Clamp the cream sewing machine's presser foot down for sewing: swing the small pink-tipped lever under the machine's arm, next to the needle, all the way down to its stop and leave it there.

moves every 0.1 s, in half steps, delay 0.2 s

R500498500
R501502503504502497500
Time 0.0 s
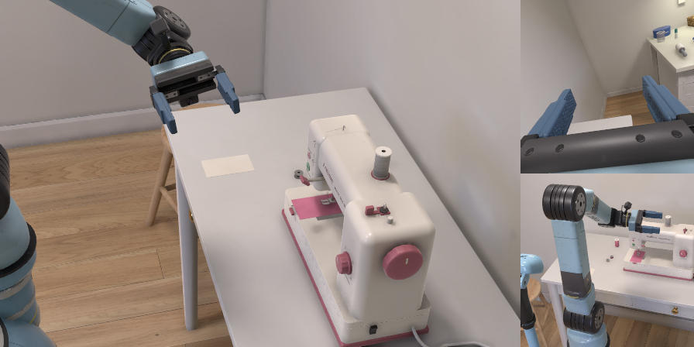C538 R485689529540507408409514462094e374623556

R504508509512506495500
R509516516520510493500
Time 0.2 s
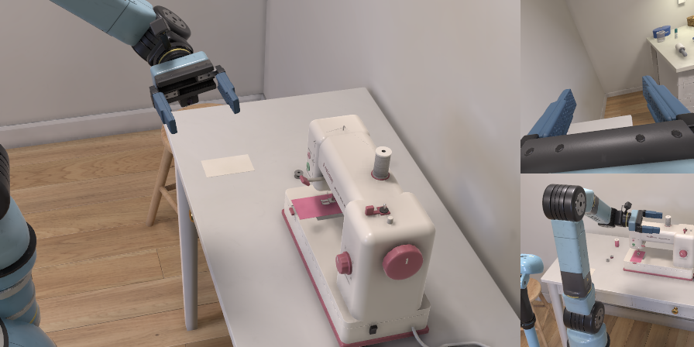C538 R485689529539507408409514462094e374623556

R515522522526512489500
R516528525532516487500
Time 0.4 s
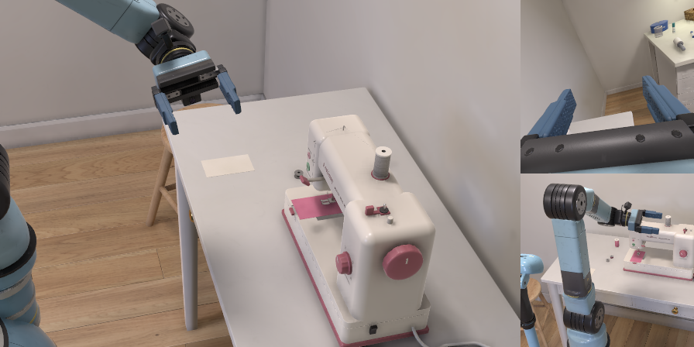C538 R486691531537511408408518465094e375623556

R517528527534516487500
R516528529534516487500
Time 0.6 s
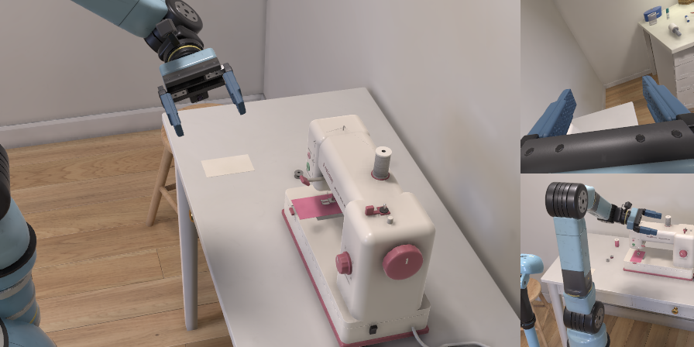C538 R488694533533519408407525472094e378623557

R516530529533516486500
R519530528533516486500
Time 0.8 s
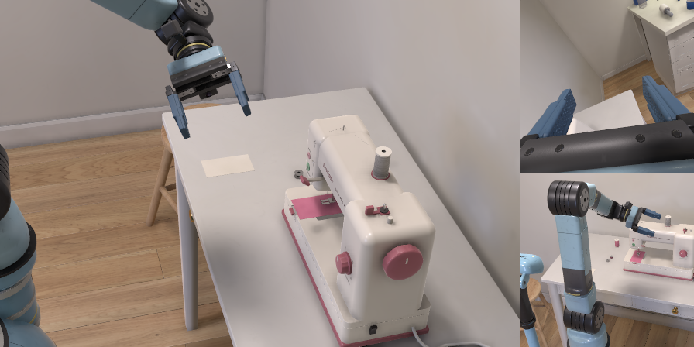C538 R489697536529529409407533481094e381623558

R519530528534516487500
R519530528534516487500
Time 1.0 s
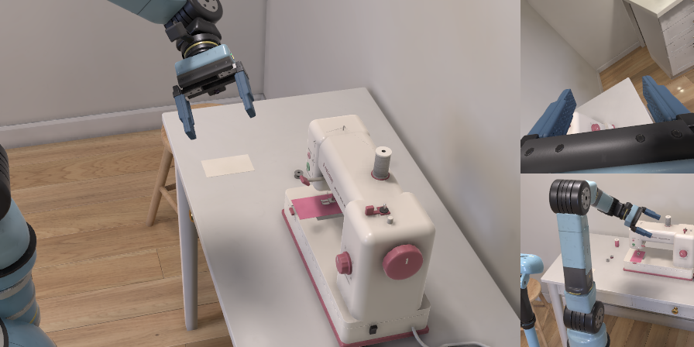C538 R491700539525539411409540491094e384623559

R519528528533516486500
R519530528533516486500
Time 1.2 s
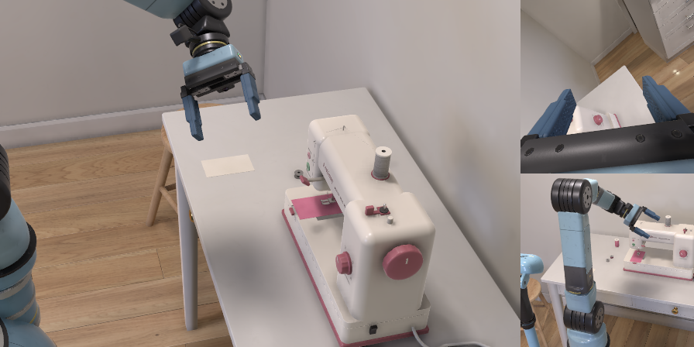C538 R493704543522548415410545502094e387623560

R518530530535516485500
R521528529535516485500
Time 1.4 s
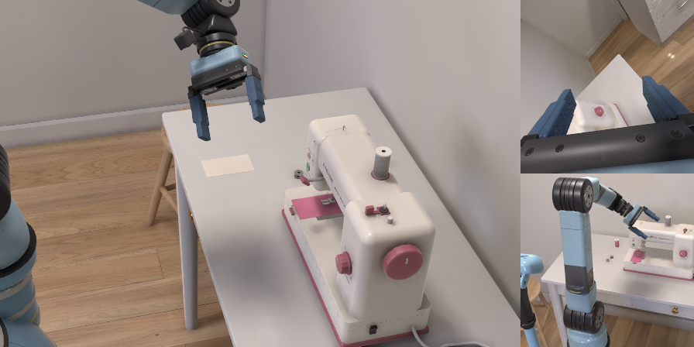C538 R495707546520557420413548513094e389624560

R521528529533514486500
R521530529533514486500
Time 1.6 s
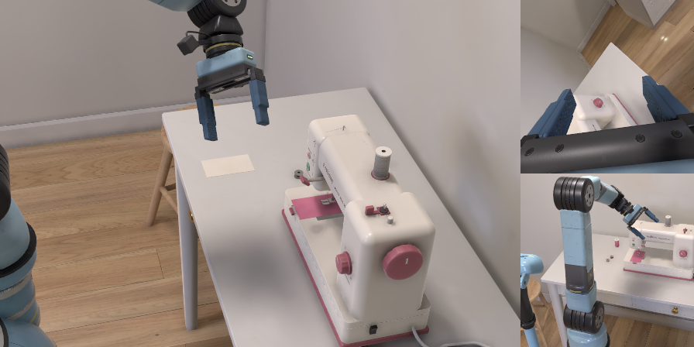C538 R497711549519566427417551525094e391624561

R521530529534516487500
R522528527534516487500
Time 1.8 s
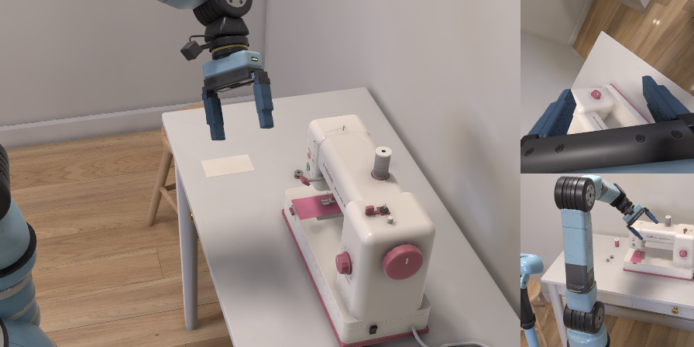C538 R500714552519573434422551535094e392624561

R522528527534516487500
R522528527533516486500
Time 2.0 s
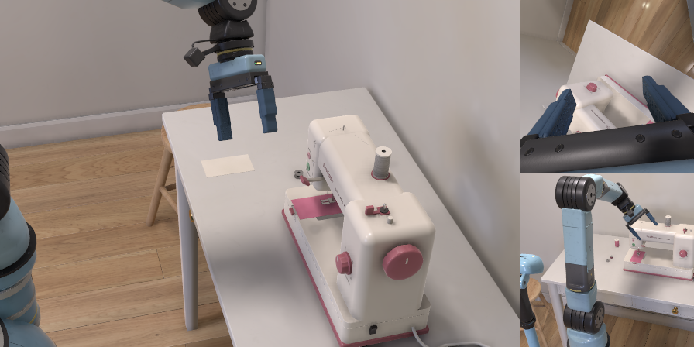C538 R502717556518580443427550546094e394624561

R523528528533516486500
R523528528534514487500
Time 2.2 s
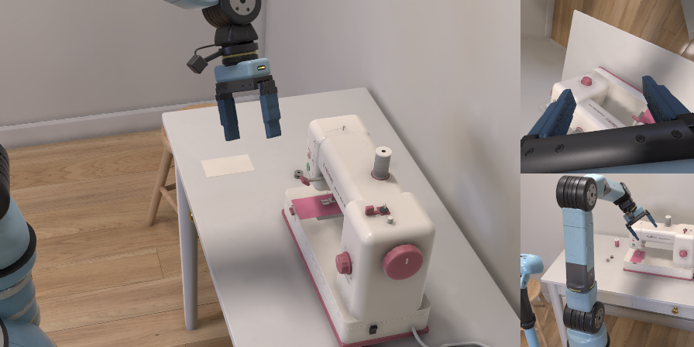C538 R504721558519585452432547557094e395624561

R523528528534514487500
R523528526533516486500
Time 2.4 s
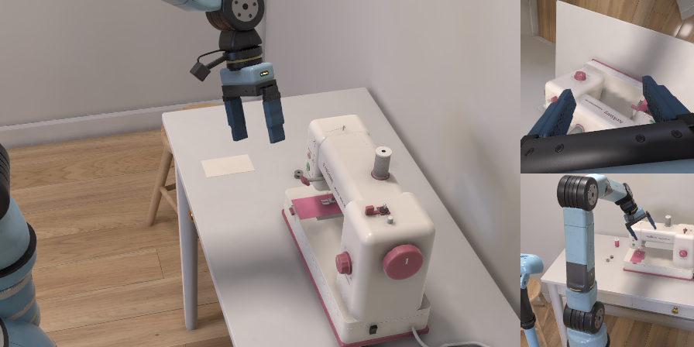C538 R507724562521590461438543566094e396624561

R524528527534516484500
R525526525535516485500
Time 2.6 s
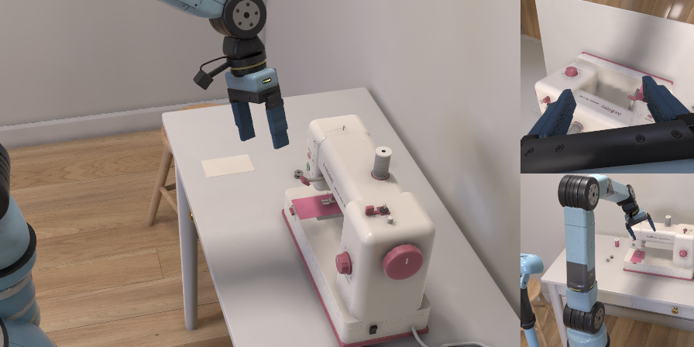C538 R509727565524593471444537574094e397625561

R525526525534516487500
R525526525533516486500
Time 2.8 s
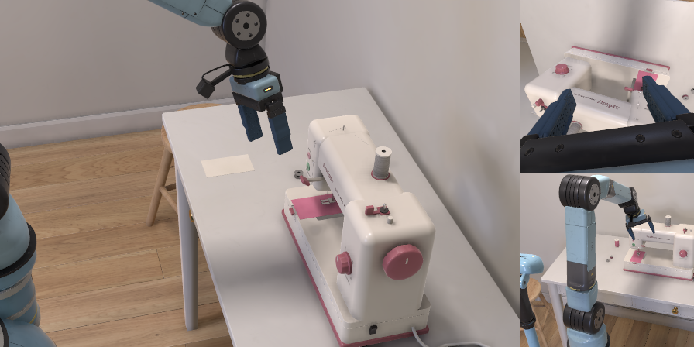C538 R512731568528594481451531581094e398625560

R525528525533516486500
R524526522533514486500
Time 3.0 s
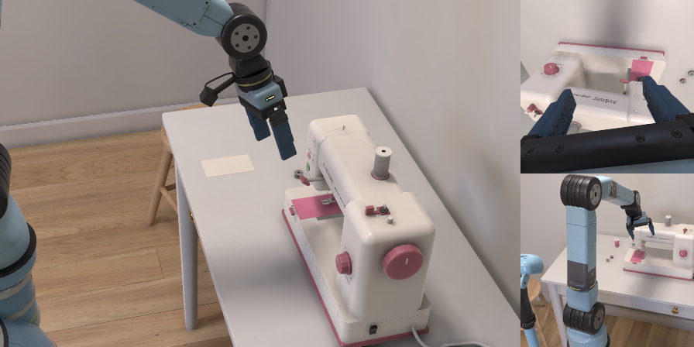C538 R515734570532594491457523588094e399625560

R524526519532514487500
R518518517526512489500
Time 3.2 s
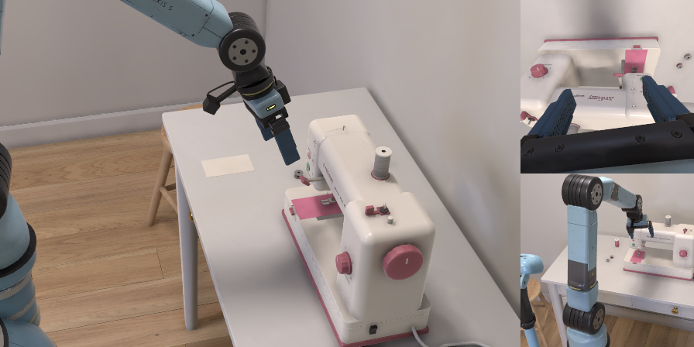C538 R518737573536593500464514592094e401625560

R513512509518508492500
R506504506
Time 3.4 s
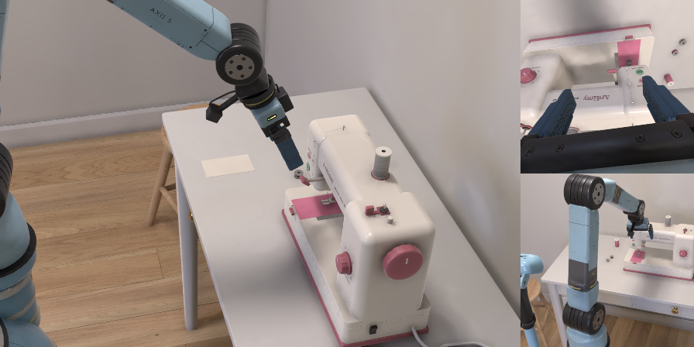C538 R520740575540591508469505595094e403626559

R502500501504500497500
R500498500
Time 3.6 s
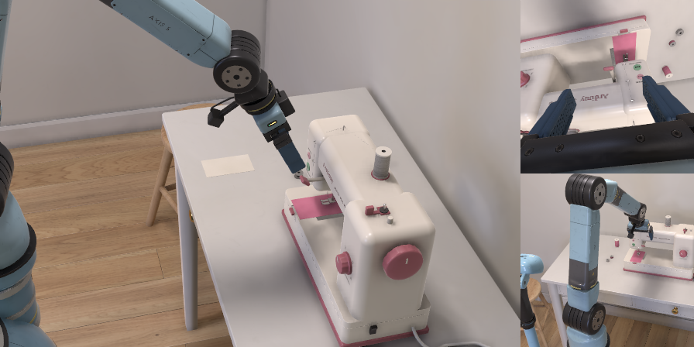C538 R521741576543589512471501596094e404626559

R499498497500500500500
R500498500
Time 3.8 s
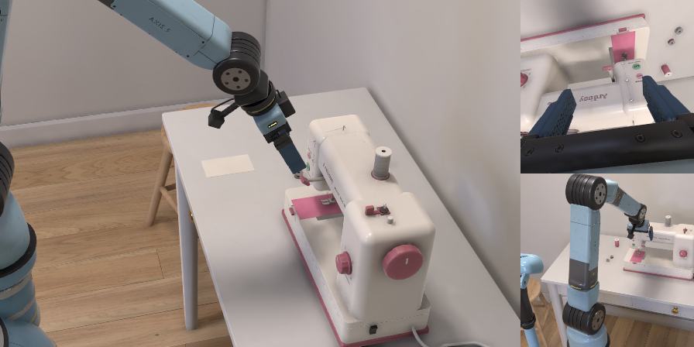C538 R521741576544589513471500596094e405626559

hold
R500502500500500500460
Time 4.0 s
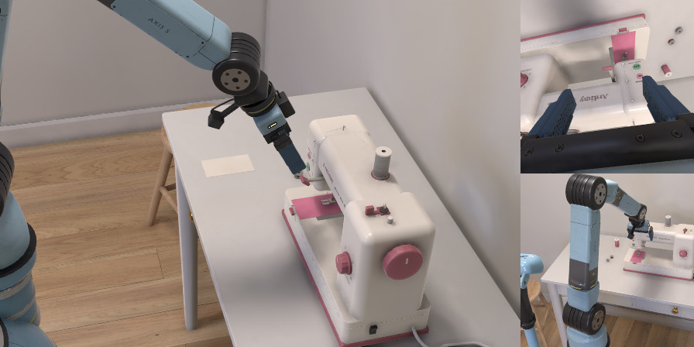C538 R522741576544589513471500596094e405626558

R504516502500500500460
R507534504500500500460
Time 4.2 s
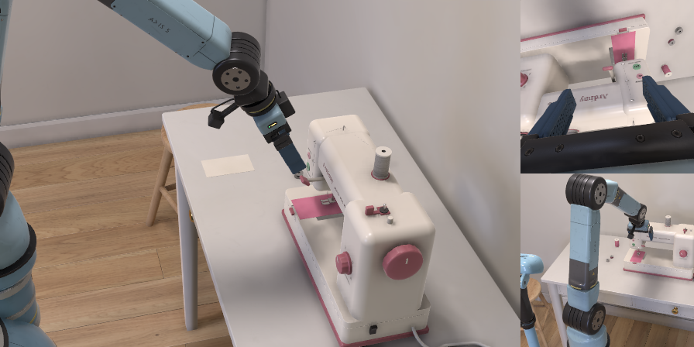C538 R522741576544589513471500596094e405626559

R513554505500500500460
R519564508500500500460
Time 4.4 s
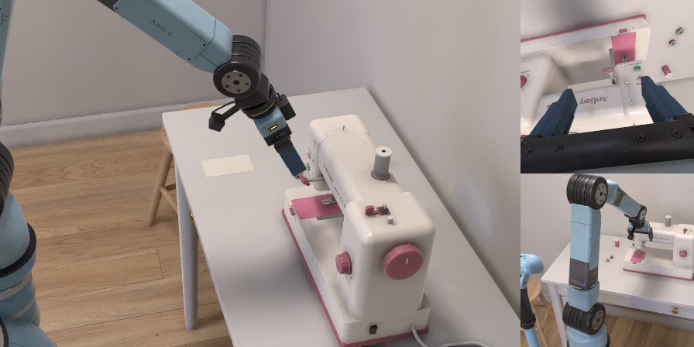C538 R522744577543589513471500596086e406626559

R521564507500500500460
R519554508500500500460
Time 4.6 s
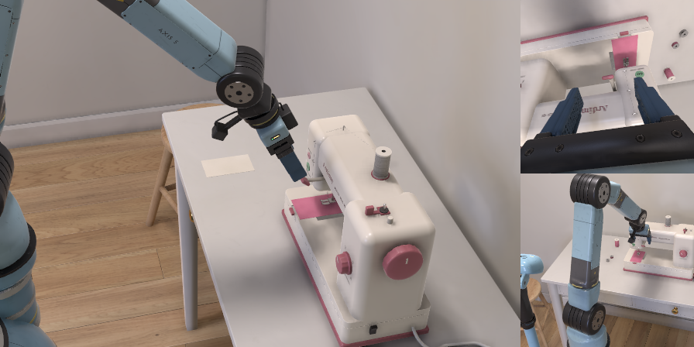C538 R524750577543589513471500596068e410628559

R513538505500500500461
R510522503
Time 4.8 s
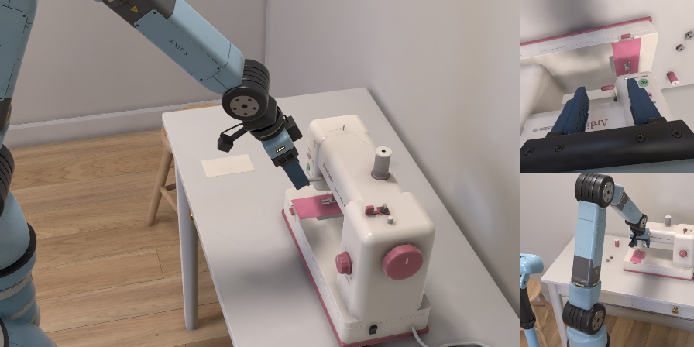C538 R526757578543589513471500596050e417630560

hold
hold
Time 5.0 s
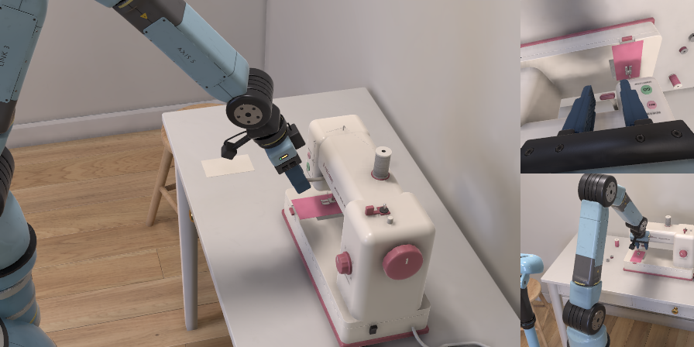C538 R527761579543589513471500596032e422631560

hold
hold
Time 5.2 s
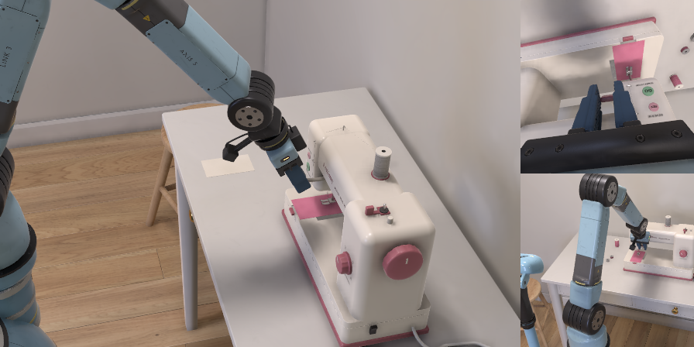C538 R528761579543589513471500596021e423632560

R500498500
R498504499
R498510499
R498520499
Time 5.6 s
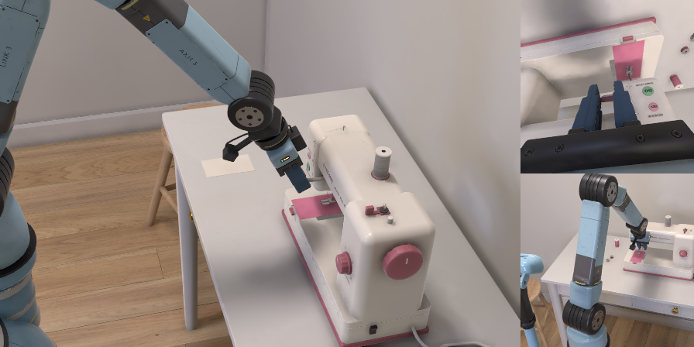C538 R528761579543589513471500596021e423632560

R500526500
R502528501
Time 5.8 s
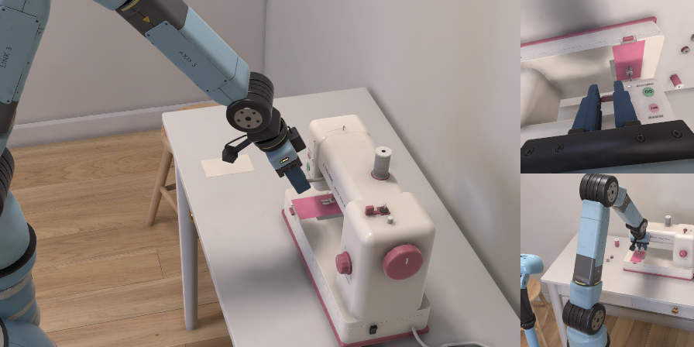C538 R528762579544589513471500596021e423632560

R504526502
R504524500
